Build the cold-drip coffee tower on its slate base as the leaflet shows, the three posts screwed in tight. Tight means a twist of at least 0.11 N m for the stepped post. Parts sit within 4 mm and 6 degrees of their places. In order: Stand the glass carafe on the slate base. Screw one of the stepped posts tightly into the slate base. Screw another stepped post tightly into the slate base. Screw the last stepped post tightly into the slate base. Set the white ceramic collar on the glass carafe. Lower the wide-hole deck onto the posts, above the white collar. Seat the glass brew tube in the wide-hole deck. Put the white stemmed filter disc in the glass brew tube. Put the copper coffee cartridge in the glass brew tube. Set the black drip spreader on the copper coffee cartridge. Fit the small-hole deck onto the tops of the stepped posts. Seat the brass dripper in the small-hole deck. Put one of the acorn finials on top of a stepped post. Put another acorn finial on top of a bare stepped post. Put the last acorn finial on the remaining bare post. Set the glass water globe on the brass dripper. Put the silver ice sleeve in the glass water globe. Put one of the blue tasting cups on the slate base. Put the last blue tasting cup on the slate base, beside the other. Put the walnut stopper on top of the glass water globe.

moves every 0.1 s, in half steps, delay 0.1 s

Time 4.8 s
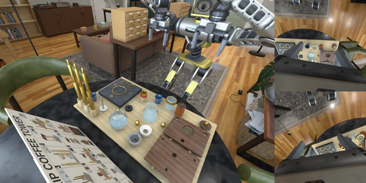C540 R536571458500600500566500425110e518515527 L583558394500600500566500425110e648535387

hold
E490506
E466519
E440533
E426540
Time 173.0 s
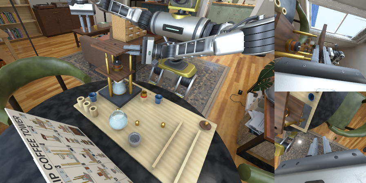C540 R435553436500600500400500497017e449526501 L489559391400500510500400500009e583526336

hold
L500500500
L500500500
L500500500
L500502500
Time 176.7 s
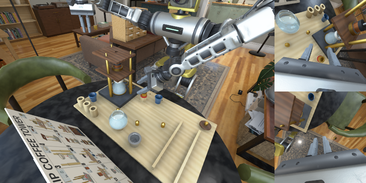C540 R435553436500600500400500497017e449526501 L507599372438574527500466594048e591510341

L500508510491506495500
L501508514492506494500
L503510513491506492500
L505510512489506493500e492510496
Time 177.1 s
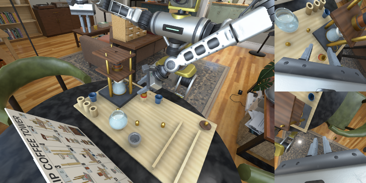C540 R435553436500600500400500497017e449526501 L507601374443578524503473596048e588510341

L503510513491506495500e493512495
L505510512492506494500e489510499
L505510512491506492500e486504501
L503508510491506492500e486504501
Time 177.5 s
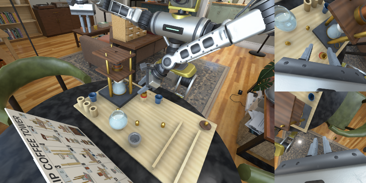C540 R435553436500600500400500497017e449526501 L508603377448583521506479598048e586512341

L503508510492508494500e485502504
L508514516488512492500e481506502
L529532538476524483500e467520501
L546548553468536477500e454530501
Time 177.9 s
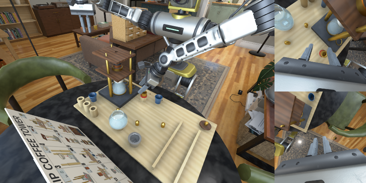C540 R435553436500600500400500497017e449526501 L511607382456589516516489598048e582514341

L541548544475532482500e453528505
L526536528484522490500e464518506
L513520513e481508505
Le494502502
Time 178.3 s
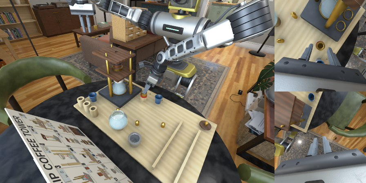C540 R435553436500600500400500497017e449526501 L517615388467594511532501595048e574518342

hold
hold
L496516501
L493532504502500499500e490540490
